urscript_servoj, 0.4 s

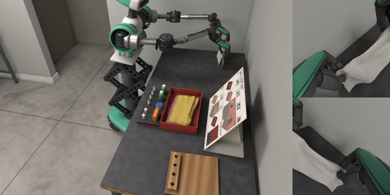R joints 95 2 -83 43 64 -57 38, 720 36 119, 4 9 -99, 98 17 6, 0, tips 15 44 123, 22 56 126, 4 55 125, -13 50 122, -28 52 109. L joints 84 36 -64 64 66 -61 16, 714 218 115, 4 -9 -100, -98 17 -5, 0, tips 16 -43 122, 22 -57 125, 5 -57 124, -12 -52 121, -28 -54 109. Torso joints 234. Base. Camera 635 -1583 975, -24 74 -63, 96 27 -5
servoj([1.6652, 0.0405, -1.4457, 0.7496, 1.1185, -0.9900, 0.6554]) # right
rq_move(255) # right
set_thumb([0.015, 0.044, 0.123]) # right
set_index([0.022, 0.056, 0.126]) # right
set_middle([0.004, 0.055, 0.125]) # right
set_ring([-0.013, 0.050, 0.122]) # right
set_little([-0.028, 0.052, 0.109]) # right
servoj([1.4601, 0.6271, -1.1114, 1.1120, 1.1464, -1.0574, 0.2863]) # left
rq_move(255) # left
set_thumb([0.016, -0.043, 0.122]) # left
set_index([0.022, -0.057, 0.125]) # left
set_middle([0.005, -0.057, 0.124]) # left
set_ring([-0.012, -0.052, 0.121]) # left
set_little([-0.028, -0.054, 0.109]) # left
set_torso([0.234])
set_base([0.000, 0.000, 0.0000])

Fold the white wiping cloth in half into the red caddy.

servoj([1.6864, 0.0477, -1.4334, 0.7612, 1.1358, -1.0256, 0.6471]) # right
set_thumb([0.018, 0.064, 0.113]) # right
set_index([0.020, 0.040, 0.120]) # right
set_middle([0.005, 0.048, 0.122]) # right
set_ring([-0.013, 0.049, 0.122]) # right
set_little([-0.028, 0.051, 0.109]) # right
servoj([1.4996, 0.6349, -1.1419, 1.1191, 1.1800, -1.0776, 0.2958]) # left
set_thumb([0.018, -0.061, 0.113]) # left
set_index([0.020, -0.044, 0.120]) # left
set_middle([0.004, -0.051, 0.123]) # left
set_base([0.000, 0.000, -0.0001])
